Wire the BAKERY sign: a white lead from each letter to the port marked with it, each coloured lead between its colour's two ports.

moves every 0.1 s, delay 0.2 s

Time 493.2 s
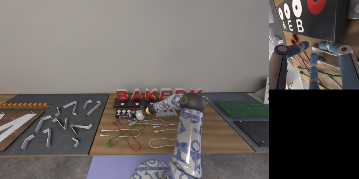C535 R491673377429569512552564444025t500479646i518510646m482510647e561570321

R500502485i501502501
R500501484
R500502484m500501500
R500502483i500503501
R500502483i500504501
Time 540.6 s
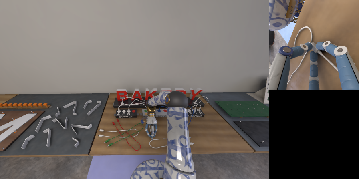C535 R532674340500573432500568573011t500487645i513506646m488506646e547572327

R500483499
R500478500
R500479500
R500484500
R500492500
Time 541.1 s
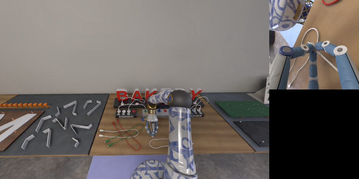C535 R532666340500573432500568573007t500490643i512504645m488503645e547568324

hold
hold
hold
R498495504502501500500t500505498i487495493m514495493
R495487511505502500500t500509495i481492488m519492488
R491476523512503500500
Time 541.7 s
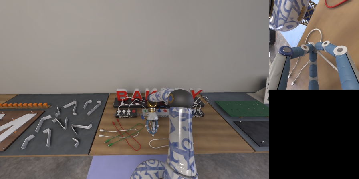C535 R532663340500573432500568573007t500490643i512504645m488503645e547566322

R486468534519505500500t500507496i480493488m519493488
R482465542526507499500m520493488
R479468548531509498500
R477475552535510497500t500505498
R476480554537511496500m520494488
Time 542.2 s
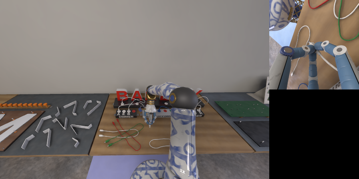C535 R526650355496589454506546588004t500494642i511503644m489502645e544557313

R477486554537511494500i480494488
R476490555537511492500t500505497
R474494558536511491500
R473498559535510491500m521494487
R475508558531509491500i480495488
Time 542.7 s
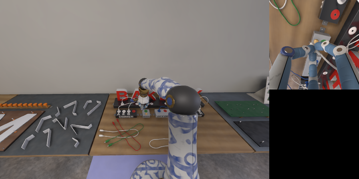C535 R515640385504599515526484595004t500494642i511503644m489502645e534549303

R477517555526507492500
R485530543518504494500
R495538529510502496500t500504498e476526523
R502536517
R503529510i479495488
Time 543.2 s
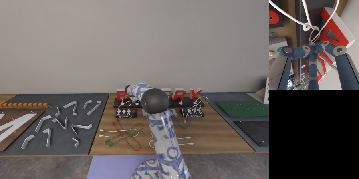C535 R504645415522579557533439572003t500494642i511503644m489502645e515558311

R502520505m521495487
R501512503
R502506501t500507496i481492488m520492488
hold
hold
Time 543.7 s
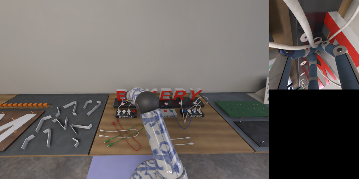C535 R505658420524577559532436570004t500494642i511503644m489502645e511566318

hold
hold
R501501500500494500500
R502501500500488500500
R503500499501486500500
R502500499501486500500
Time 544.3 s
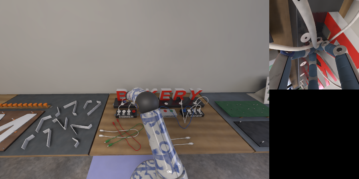C535 R505658420522577560530436571003t500494642i512503644m489502645e512565318

R502501500500486500500
R502501500500485501500
R503500500500485501500
R503501500500487500500
R502501500500492500500
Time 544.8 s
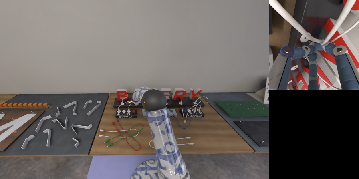C535 R506658420506576564511435575003t500494642i512503644m489502645e519562317

hold
hold
hold
R499505500498500499500t500509495i478491486m522491485
R499508500497500498500t500510494i476490484m524490483
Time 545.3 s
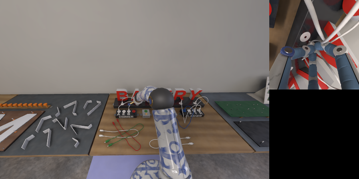C535 R506658420497576565501435576003t500494642i512503644m489502645e525561317

R500509500496500498500t500511494
R500508499497500499500i476490484m525490483
R499506499498499499500
hold
Ri475490484
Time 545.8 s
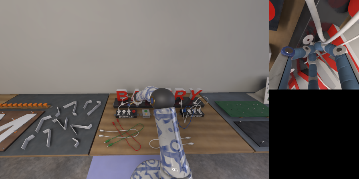C535 R506661420499579561500439579003t500495642i511503644m489502645e527563319

hold
hold
R501501501
R501502501
R501504501
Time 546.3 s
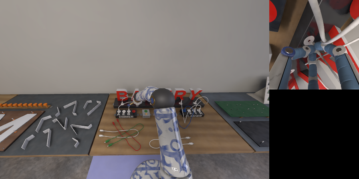C535 R506661420499580560499440580003t500495642i511502645m489502645e527563320

R500506500
R500507500
R500506500
R500507500
R501508500
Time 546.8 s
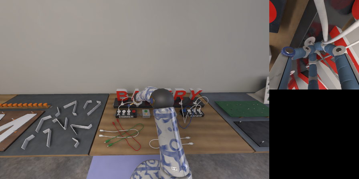C535 R506663420499580560499440580002t500495642i511503645m489502645e526564321

R500509501
R500509501
R500508501
hold
R501506501
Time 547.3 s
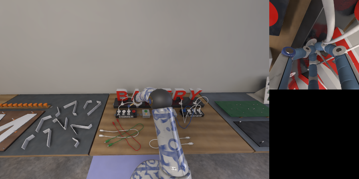C535 R506665421499579561499439579002t500496641i511503645m489502645e525565321

hold
hold
R500508501
R500509501
R500510501
